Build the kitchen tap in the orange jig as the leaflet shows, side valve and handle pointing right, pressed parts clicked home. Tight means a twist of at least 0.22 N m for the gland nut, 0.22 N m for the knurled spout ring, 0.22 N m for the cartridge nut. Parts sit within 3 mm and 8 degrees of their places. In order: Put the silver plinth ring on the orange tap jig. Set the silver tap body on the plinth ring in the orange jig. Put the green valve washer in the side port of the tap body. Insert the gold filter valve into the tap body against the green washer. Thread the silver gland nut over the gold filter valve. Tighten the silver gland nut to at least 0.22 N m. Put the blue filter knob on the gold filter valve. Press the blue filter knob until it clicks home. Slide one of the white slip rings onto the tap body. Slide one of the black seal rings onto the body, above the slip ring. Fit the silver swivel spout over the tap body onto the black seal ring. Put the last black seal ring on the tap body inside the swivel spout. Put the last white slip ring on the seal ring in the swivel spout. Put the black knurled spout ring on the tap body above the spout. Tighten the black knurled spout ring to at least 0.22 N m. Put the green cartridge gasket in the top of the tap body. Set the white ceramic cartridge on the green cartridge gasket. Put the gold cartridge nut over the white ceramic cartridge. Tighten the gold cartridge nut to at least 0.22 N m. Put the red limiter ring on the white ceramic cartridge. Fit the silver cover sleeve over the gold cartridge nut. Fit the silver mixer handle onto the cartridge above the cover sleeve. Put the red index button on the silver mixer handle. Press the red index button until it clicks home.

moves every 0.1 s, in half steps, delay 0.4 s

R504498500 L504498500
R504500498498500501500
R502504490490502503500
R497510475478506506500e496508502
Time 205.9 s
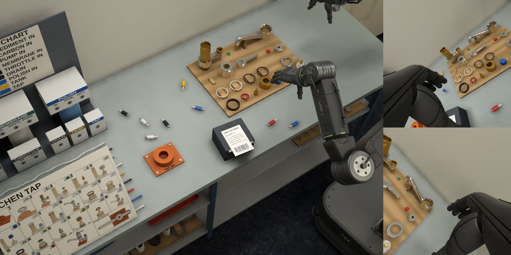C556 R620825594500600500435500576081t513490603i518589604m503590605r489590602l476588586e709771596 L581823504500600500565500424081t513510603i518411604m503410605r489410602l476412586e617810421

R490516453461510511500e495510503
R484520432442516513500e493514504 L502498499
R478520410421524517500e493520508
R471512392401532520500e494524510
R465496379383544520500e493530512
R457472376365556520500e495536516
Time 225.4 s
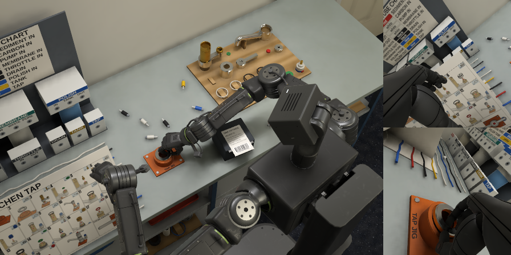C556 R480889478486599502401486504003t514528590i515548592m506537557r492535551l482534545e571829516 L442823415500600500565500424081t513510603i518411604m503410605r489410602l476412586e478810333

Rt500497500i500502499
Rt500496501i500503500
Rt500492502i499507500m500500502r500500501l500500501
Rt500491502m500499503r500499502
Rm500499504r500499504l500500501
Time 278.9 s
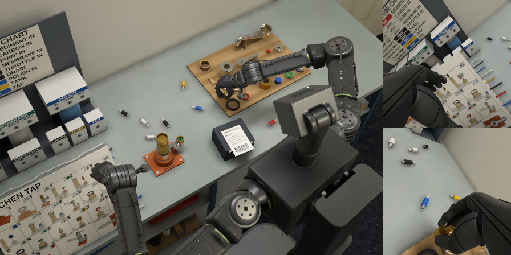C556 R526874530500600500411500546011t513526604i521550606m505550606r491535547l482535543e616812532 L442823416500600500565500424081t513510603i518411604m503410605r489410602l476412586e478810332

R402482362499492502500
R420488376499494502500
R437494391499494502500
R460504421
R477512448
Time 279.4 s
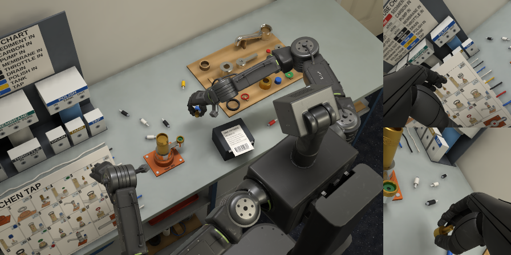C556 R501869505500600500409500541011t513526604i521549606m505550606r491535547l482535543e587811527 L442823415500600500565500424081t513510603i518411604m503410605r489410602l476412586e478810332

R491512473
R497508489
hold
hold
hold
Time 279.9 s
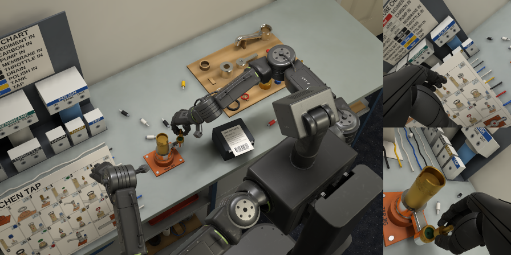C556 R490869488500600500408500538011t513526604i521549606m505550606r491535547l482535543e574813521 L442823415500600500565500424081t513510603i518411604m503410605r489410602l476412586e478810333

hold
hold
R504498500t502511497i498495498r500501500
hold
R506498501
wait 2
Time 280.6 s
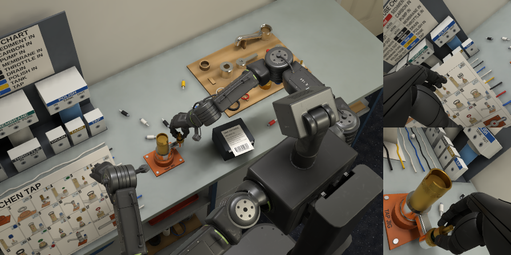C556 R490870487500600500407500538011t513526604i521549606m505550606r491535547l482535543e574814521 L442823415500600500565500424081t513510603i518411604m503410605r489410602l476412586e478810333

hold
hold
R502500501
R502506501
R502510501
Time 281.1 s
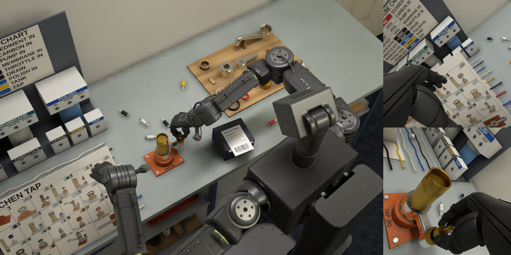C556 R490870487500600500407500538011t514526605i520550606m505550606r491536547l482535543e574814521 L442823415500600500565500424081t513510603i518411604m503410605r489410602l476412586e478810333

R503512499
R503512499
R503512499
R503510499
hold
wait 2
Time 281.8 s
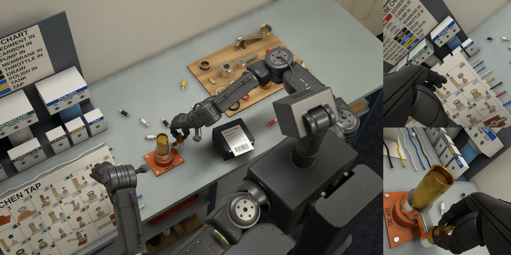C556 R490872487500600500407500538011t514526605i520550606m505550606r491536547l482535543e574815521 L442823415500600500565500424081t513510603i518411604m503410605r489410602l476412586e478810333

Rt500508498i500496499m500496498
Rt500503499i500499499m500499499
Rt500499500i500501500m500501500
R502498501t500499500i499501500m500501500
Rt500498500i500502500m500502500
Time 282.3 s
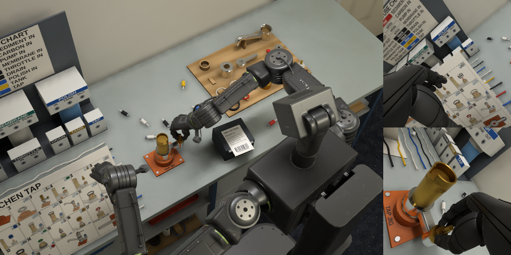C556 R490873487500600500407500538011t514526605i520550606m505550605r491536547l482535543e574816521 L442823415500600500565500424081t513510603i518411604m503410605r489410602l476412586e478810333

R502498501t500498500i500503500m500503500
Rt500495500i500507500m500508500r500499501l500500501
Ri500507500m500508500r500498503l501498502
Rt499498500m500505500r500499505l500498504
Rl500499503
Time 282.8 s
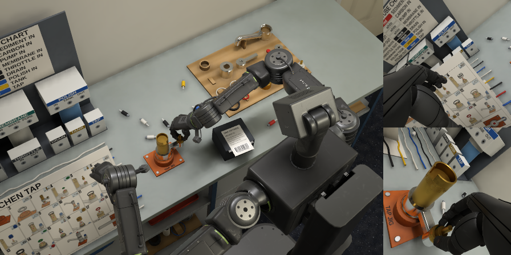C556 R490873487500600500407500538016t513523605i520552605m505551605r491536547l482535543e574816521 L442823415500600500565500424081t513510603i518411604m503410605r489410602l476412586e478810333

Rr500500502
R503498499r500500502l501500501
Rl501500501
Rr500500502l500500501
Rr500500502l500500501
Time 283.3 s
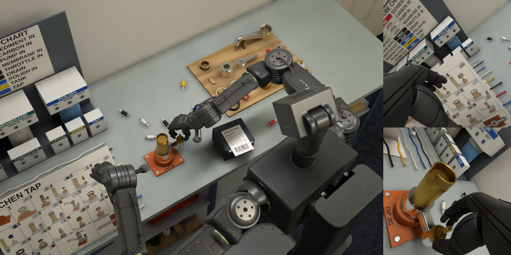C556 R490873487500600500407500538027t513519605i520559605m505559605r492534552l482533547e574816521 L442823415500600500565500424081t513510603i518411604m503410605r489410602l476412586e478810333

Rl500500501
Rl500500501
Rr500500501l500500501
Rl500500501
R503496499l501500501
R503482499e496486498
R504466502e501472503
R505450503
R512442511500502500500t500498500i500502500m500502500
R529444531500506500500t500492500i500508500m500508500
R550454560500508500500t500490500i500509500m500510500
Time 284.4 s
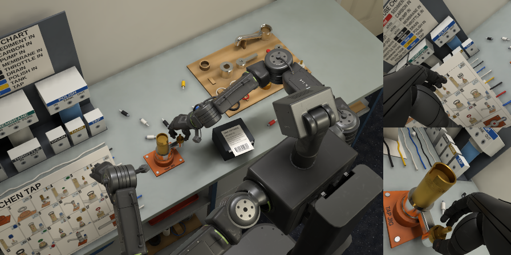C556 R490872487500600500407500538027t513519605i520559605m505559605r492534555l482533550e574814521 L442823416500600500565500424081t513510603i518411604m503410605r489410602l476412586e478810332

R577468591500514500500
R598480616500516500500e616486546
R610492631501520498500e634490542
R616500638501522498500e640494534
R619508640501524498500e642498521
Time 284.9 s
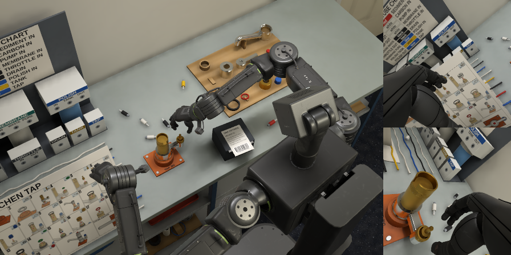C556 R494862493499600500409499541043t512512605i520567605m506567605r492534556l482533550e582809525 L442823415500600500565500424081t513510603i518411604m503410605r489410602l476412586e478810332

R621512641500526500500e640500511
R621514641500528500500
R620516643500528500500
R620518643501528498500
R620520643501528498500
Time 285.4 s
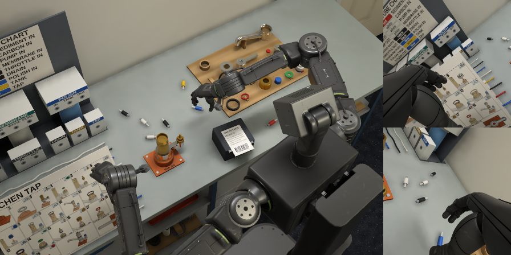C556 R515861518500600500415500553047t512509605i520569605m506569605r492534556l482533550e610808532 L442823416500600500565500424081t513510603i518411604m503410605r489410602l476412586e478809332

R621522641501528498500e591500480
R621524641500530500500
R619524640500530500500
R619526640500528500500
R619528640501528498500
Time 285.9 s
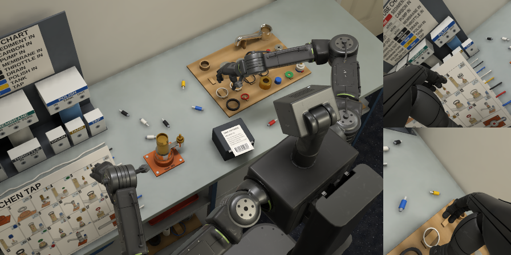C556 R538865546500600500426500568047t512509605i520569605m505569605r492534556l482533550e633809529 L442823416500600500565500424081t513510603i518411604m503410605r489410602l476412586e478810332

R619528640503528499500
R617530639503528499500e512508495
R617534639503526499500e497506501
R616536638503524499500
R611540634503522499500
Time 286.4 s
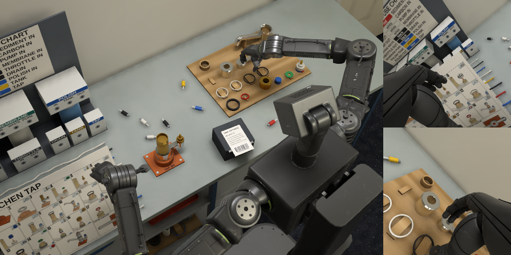C556 R561870574500600499441501581047t512509605i520569605m505569605r492534556l482533550e643810525 L442823416500600500565500424081t513510603i518411604m503410605r489410602l476412586e478810332

R601542619503520499500
R584544599503516499500
R560544571503512499500
R536540543
R518528523
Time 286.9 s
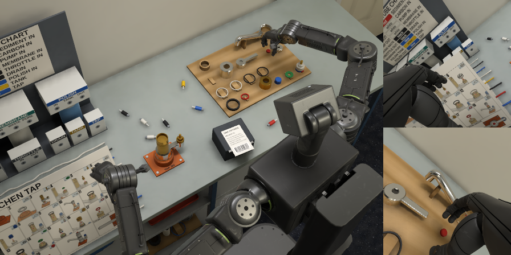C556 R583877601500600499455501589047t512509605i520569605m505569605r492534556l482533550e641813526 L442823416500600500565500424081t513510603i518411604m503410605r489410602l476412586e478809332

R505514507502502501500
hold
hold
R499500497
hold
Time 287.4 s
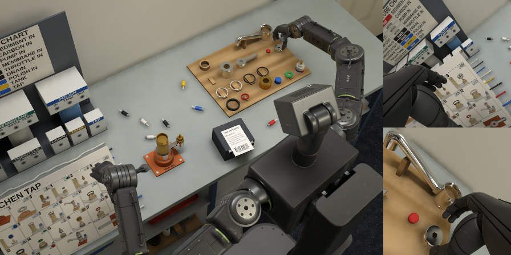C556 R593885613500600500461500592047t512509605i520569605m505569605r492534556l482533550e634818528 L442823416500600500565500424081t513510603i518411604m503410605r489410602l476412586e478809332

hold
hold
R499498497
R497498496
hold
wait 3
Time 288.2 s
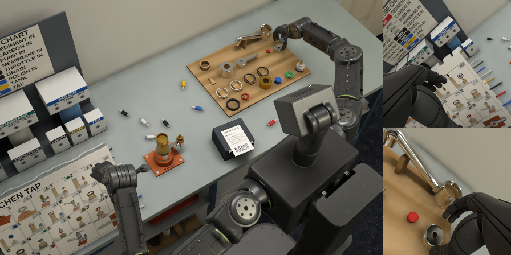C556 R593886613500600500461500592047t512509605i520569605m505569605r492534556l482533550e634818528 L442823416500600500565500424081t513510603i518411604m503410605r489410602l476412586e478809332

R502512496
R501524494
R501534494
R500534496t500504500i500497500m500497500
R501524498t500506500i500495500m500495500
R501514498i500495500m500495500
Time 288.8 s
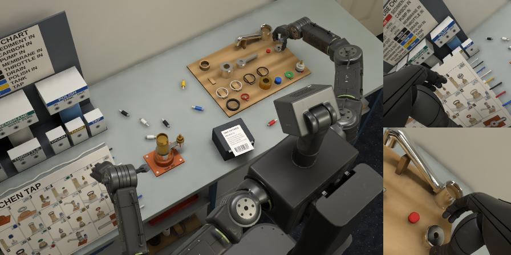C556 R593887613500600500461500592047t512509605i520569605m505569605r492534556l482533550e634819528 L442823416500600500565500424081t513510603i518411604m503410605r489410602l476412586e478809332

Rt500505500i500495500m500495500
Rt500505500i500495500m500495500
R501500498i500495500m500495500
Rt500500499i500499500m500495500
Rt500505499i500498499m500498499
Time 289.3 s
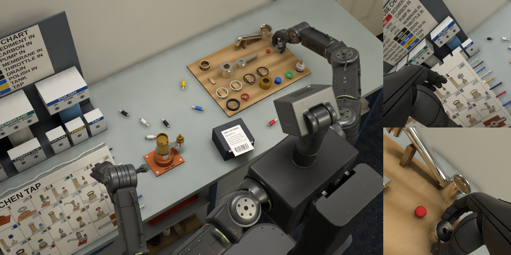C556 R593892612500600500461500592036t513515605i520563605m505564605r492534556l482533550e632821528 L442823416500600500565500424081t513510603i518411604m503410605r489410602l476412586e478809332

Rt501511498i499495499m500497499r500500498l500500499
Rt501517497i499493499m500495498l500500498
Ri499493499m500494498r500500497
Rt501516496i499492498m499493498l501500498
Rr500500498l501500498
Rr500500498
Rt501511498i500494499m500495499r500500498l500500498
Rr500500498
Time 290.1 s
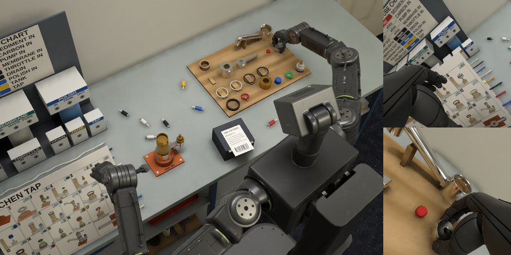C556 R593892612500600500461500592030t513518605i520560605m506561605r492534553l482533548e632822528 L442823416500600500565500424081t513510603i518411604m503410605r489410602l476412586e478809332

Rr500500498l500500498
Ri499494499r500500498l500501498
hold
hold
Rr500501499l500501499
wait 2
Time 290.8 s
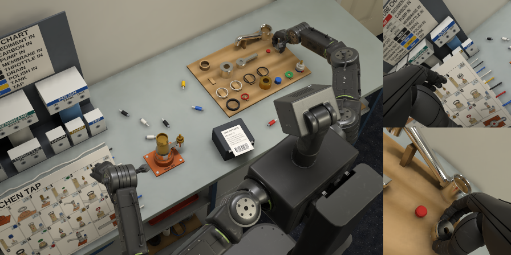C556 R593892612500600500461500592030t513518604i520560605m505561605r492534548l482534543e632822528 L442823416500600500565500424081t513510603i518411604m503410605r489410602l476412586e478809332

R498484495500498500500
R493470487500496500500r499501499
R476454468500490500500
R459444445500482500500e544458493
R434440414500472500500m500494498e550456490
R416442392500464500500t501513497i499493498m500493497e550460485
R403446374498458499500t501515496i499492498m500492497e540470487
R396450366498454499500e527474491
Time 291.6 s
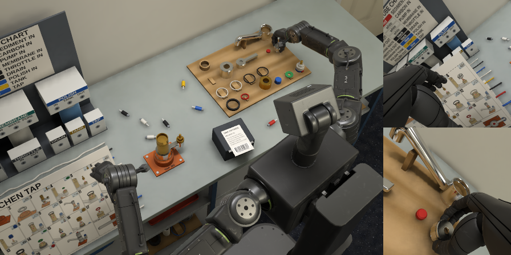C556 R591888610500600500458500591030t513518604i520560605m505561605r491536547l482535543e636818527 L442823416500600500565500424081t513510603i518411604m503410605r489410602l476412586e478809332

R393454362497450501500t501516496
R392456361497448501500
R390458360497444501500
R390460360497444501500
R388464359499442502500
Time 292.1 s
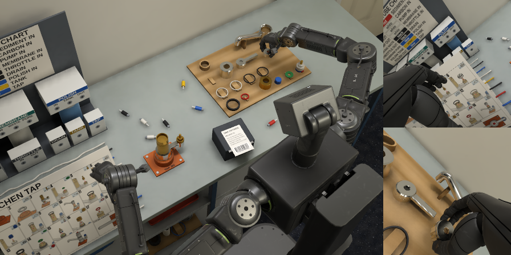C556 R574877589501600501437500578030t513518604i520559605m505560605r491536547l482535543e644811525 L442823416500600500565500424081t513510603i518411604m503410605r489410602l476412586e478810332

R390466360499442502500
R388466359499440502500e442486522
R389468357498440499500
R389470357498442499500
R389472357498442499500
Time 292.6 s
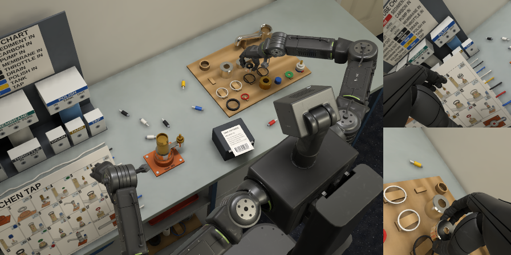C556 R554871565500600501416500554029t513518604i520559605m505560605r491536547l482535543e642810526 L442823416500600500565500424081t513510603i518411604m503410605r489410602l476412586e478810332

R389474357499442502500
R390474360499444502500e389494515
R391478358499444502500e379494508
R391480358499446502500e369490496
R389484357499448502500
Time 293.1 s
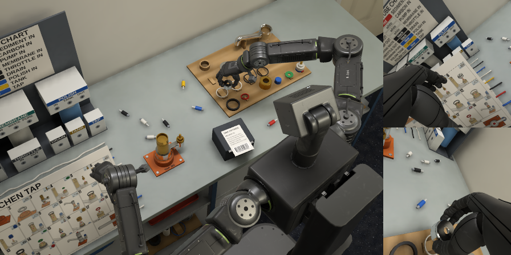C556 R530864536501600501401501513029t513518604i520559605m505560605r491536547l482535543e625808531 L442823416500600500565500424081t513510603i518411604m503410605r489410602l476412586e478810332

R390486360499452502500
R396494366499456502500
R406504377499462502500
R425518401499470502500e393516463
R444530426499478502500
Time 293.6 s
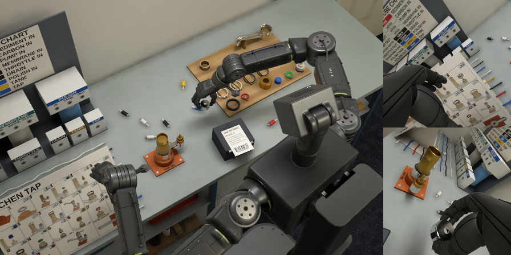C556 R508860509500600500403500477029t513518604i520559605m505560605r491536547l482535543e600807531 L442823416500600500565500424081t513510603i518411604m503410605r489410602l476412586e478809332

R468538457499486502500
R484538478
R497528492
hold
R503506499
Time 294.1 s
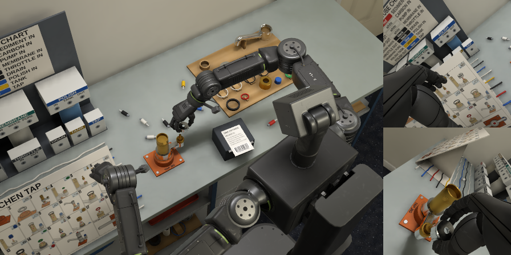C556 R491863488500600500410500455029t513518604i520559605m505560605r491536547l482535543e580810525 L442823415500600500565500424081t513510603i518411604m503410605r489410602l476412586e478809332

hold
hold
hold
hold
hold
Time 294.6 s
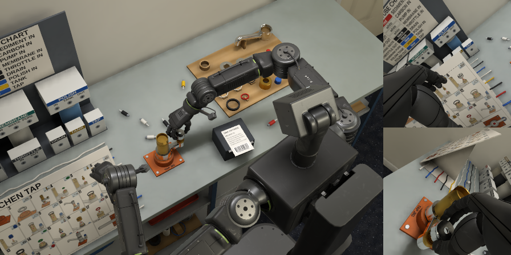C556 R490868486500600500411500454029t513518604i520559605m505560605r491536547l482535543e579812524 L442823416500600500565500424081t513510603i518411604m503410605r489410602l476412586e478809332

R504498500
R506498501
hold
hold
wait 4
Ri498492498m501493498
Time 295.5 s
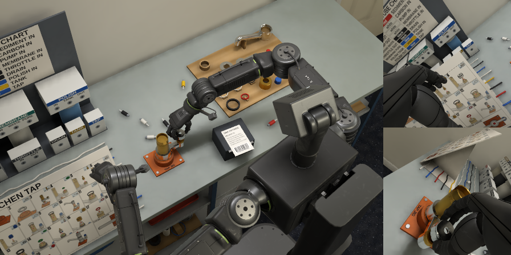C556 R490868487500600500411500454029t513518604i520559605m505560605r491536547l482535543e580812524 L442823415500600500565500424081t513510603i518411604m503410605r489410602l476412586e478809332

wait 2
R503500499
R503506499
R503510499
R503514499
R503514499
R503514499
R503514499
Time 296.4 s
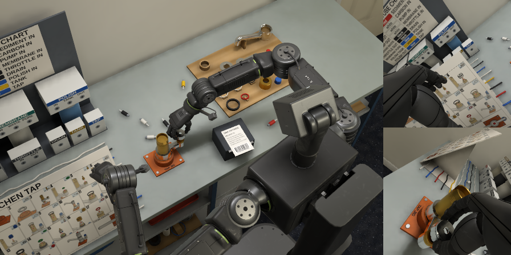C556 R490868487500600500411500454030t512518604i519560605m506560605r491536547l482535543e580813524 L442823415500600500565500424081t513510603i518411604m503410605r489410602l476412586e478809332

R503514499
R503512499
R503508499
hold
hold
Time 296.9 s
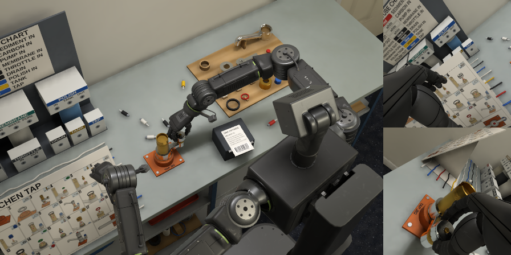C556 R490871487500600500411500454030t512518604i519560605m506560605r491536547l482535543e579815524 L442823415500600500565500424081t513510603i518411604m503410605r489410602l476412586e478809332

R503500499
hold
hold
R503498499500514500500
R503498499500532500500
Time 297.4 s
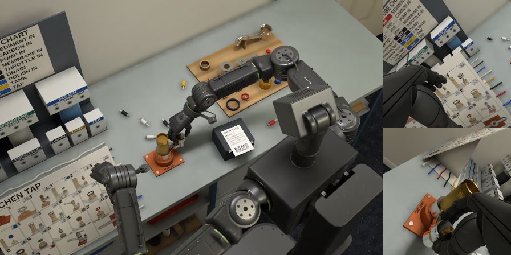C556 R490873486500600500411500454030t512518604i519560605m506560605r491536547l482535543e579815524 L442823415500600500565500424081t513510603i518411604m503410605r489410602l476412586e478809332

R503498499500560500500
R503498499500584500500
R502498501500602500500
R502498501502612501500t504515497
R502498501501618503500e456518473
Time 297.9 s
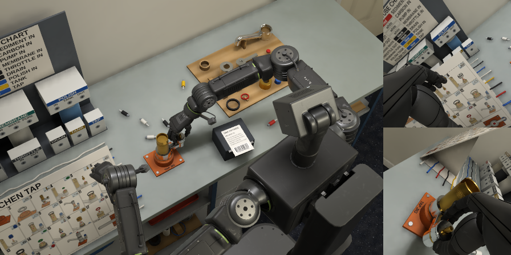C556 R490873486500600500408500462030t511518604i519559605m506561605r491536547l482535543e579814524 L442823415500600500565500424081t513510603i518411604m503410605r489410602l476412586e478809332

R500498500501618503500e436494463
R500498500501614503500e423464454
R502498501502604501500t502511498i499493499m499494498e420440450
R502498501504580502500t501504500i500498500m500498500e435446455
R504498502503552499500t500499500i500501500m500501500e457458466
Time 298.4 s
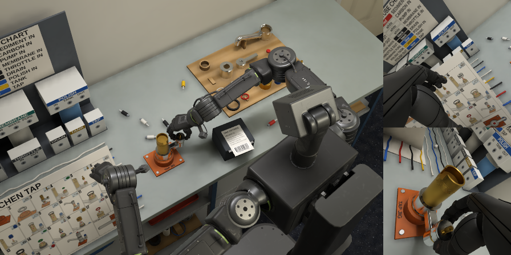C556 R490873487501600499404501529030t512518604i520560605m506561605r491536547l482535543e574816521 L442823415500600500565500424081t513510603i518411604m503410605r489410602l476412586e478809332

R504498502503522499500i500502500m501502500
R505498503501496498500t501499500i500502500m500502500
R504498500500452500500t501498500i500503500m500502500
R504498500500408500500t500498500m500502500e549480536
R504500500500374500500
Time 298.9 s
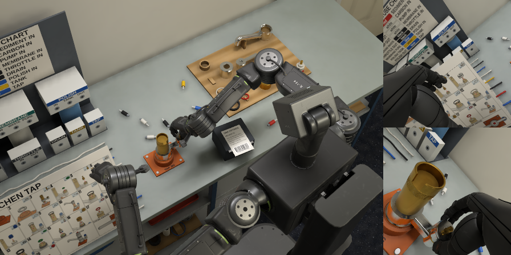C556 R490873487500600499434500575032t511517605i520560605m506562605r491536547l482535543e564808514 L442823415500600500565500424081t513510603i518411604m503410605r489410602l476412586e478810332

R506498501500358500500t500498500r500500501l500500501
R507498499499362502500t500499500i500501500m499500500r500500503l500499503e547466526
R504494500498372504500r500499503l500499502
R501494503498384504500m499500500r501497503l501499504
R496492503497390505500r501498503e512544511
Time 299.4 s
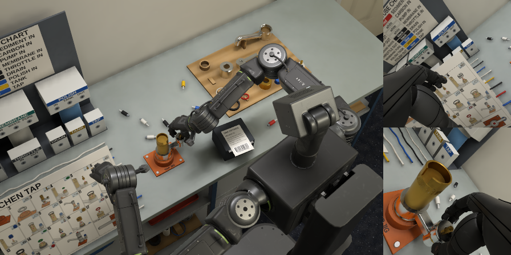C556 R490874487502600500409501540038t512514605i520564605m506565605r491536547l482535543e571804520 L442823415500600500565500424081t513510603i518411604m503410605r489410602l476412586e478809332

R496492503497390505500r500499502l501499503e509596509
R499494502495402504500t501505500i500495500r500501504l500499503e504606502
R504498500495426504500
R504498497496454503500t500505500i500495500m500501500
Rt500505500i500501500
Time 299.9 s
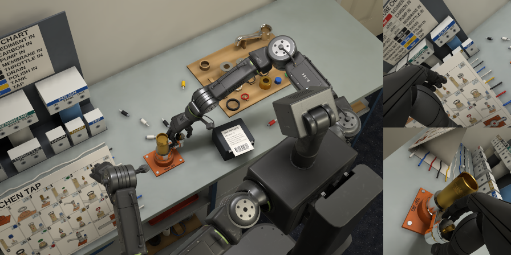C556 R490874487502600502409503459039t512513605i520565605m505565605r492533552l482533547e576805522 L442823415500600500565500424081t513510603i518411604m503410605r489410602l476412586e478810332

R504498497499490502500t500503500i500498500m500498500
R503498499t501509498i500496499m500495499r500500498l500501499
Rt501515496i499492498m500493498l501500498
Rt501515496m500494498r500500497l501500498
R501498498500500500500t501516497i499492499m500494499l501500498
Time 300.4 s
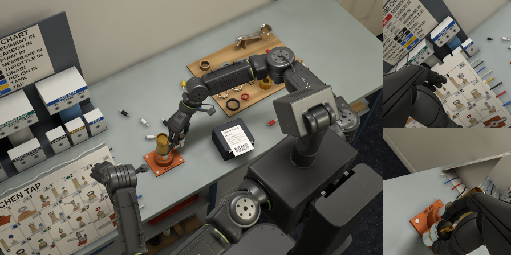C556 R490873487500600500432500427034t513517605i520562606m505564605r492534555l482532550e575815522 L442823415500600500565500424081t513510603i518411604m503410605r489410602l476412586e478809332

R501498498500506500500r500500498l501500498
R500498500500520500500r500500498l500500498
R502498501500544500500t500516496r500500498l500500498
R501500503503572499500
R502500501501596498500t501516496r500500498l500501498
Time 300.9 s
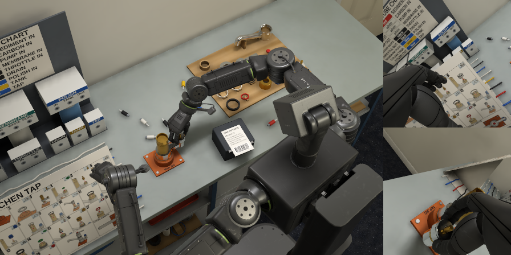C556 R490873487500600500433500426030t513518605i520560605m505561605r492534552l483533547e575815522 L442823415500600500565500424081t513510603i518411604m503410605r489410602l476412586e478809332

R503500499500612500500e504468505
R503500499499622502500
R502500501498632504500i499492498m500494498r499501499l500501499
R501498503500642504500
R501498503502644505500e437516461
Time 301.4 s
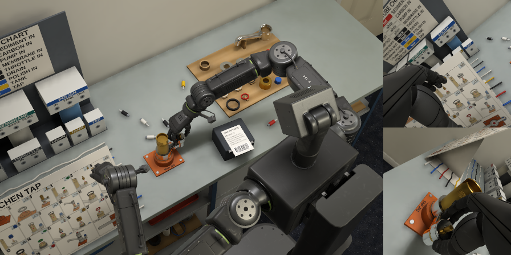C556 R490873487502600501407502465030t512519605i520560606m505561605r492534549l482533544e577807523 L442823415500600500565500424081t513510603i518411604m503410605r489410602l476412586e478809332

R502498501503640504500t502513497r500501499e417484446
R502498501503616504500t501507499i499496500m500497500e419460443 Le500496500
R502498501504580502500t499500500i500501500m500501500r500499500
Rt500499500r500499501e464468470
R504498502503512499500t500499500i500502500m500502500e483472485
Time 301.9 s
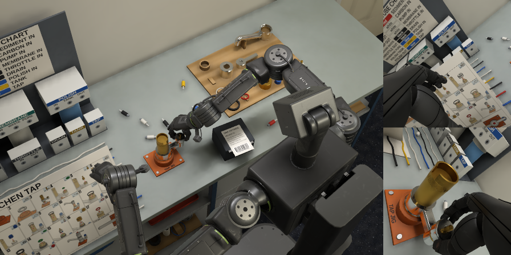C556 R490873487501600499415502552030t512519604i521561605m506562605r491535548l482534543e570810519 L442823415500600500565500424081t513510603i518411604m503410605r489410602l476412586e478809332

R504498502501470498500t501499500i500503500m500503500
R503500499500424500500t500498500i500504500m500504500
R502498501500386500500m500501500
R504498500500362500500m500499500
R506498501500360500500t500498500r500500502l500500501e553470532
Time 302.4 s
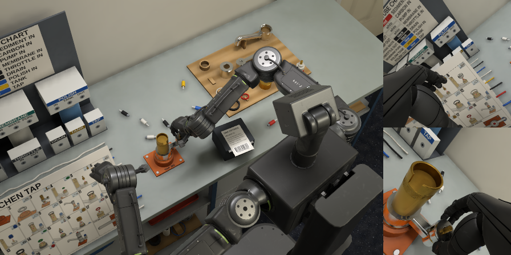C556 R490873487500600500434500575035t512516605i520563605m506564605r492534548l482534543e563803513 L442823416500600500565500424081t513510603i518411604m503410605r489410602l476412586e478809332

R505496498499372502500t501499500r500500503l500499503
R502494501498384504500r500499503l500499502
R497492501497394505500m500501500r500499503l500499504
R496492503497396505500r500500502e517578515 Le499498502
R497494501495396504500t500502500i499498500m500499500r500500504l500499504e512612511
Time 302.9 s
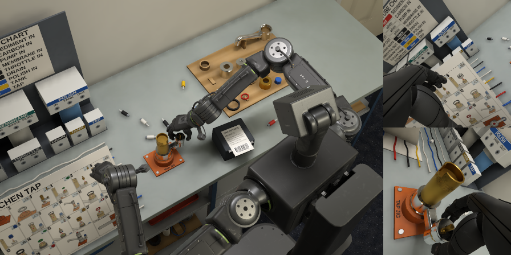C556 R491874487503600501401503511039t512514605i521566605m506565605r492534549l482534544e572801520 L442823416500600500565500424081t513510603i518411604m503410605r489410602l476412586e478809332

R502496501495412504500t500506500i499495500m500495500
R505498498495436504500i500495500
R504498497496462503500t500505500i500495500m500495500
Rt500502499i500499500m500499500
Rt500509498i499497499m500497499r500501499l501501499
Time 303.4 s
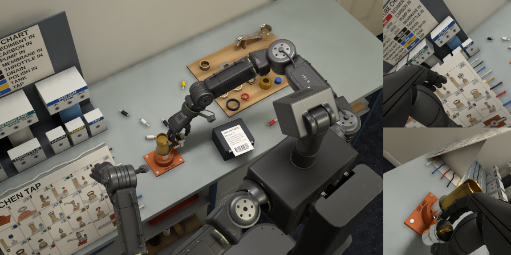C556 R490873487501600501422502438036t513515605i520564605m505563605r492533555l482532550e576810522 L442823416500600500565500424081t513510603i518411604m503410605r489410602l476412586e478810332

Rt501515496i499495498m500495498r500500497l501500498
Rt501517496i499493498m500494498l501500498
Rm500493498r500500497l501500498
Rl501500498
Rt499512498i500495500m500495499r500500498l500500498
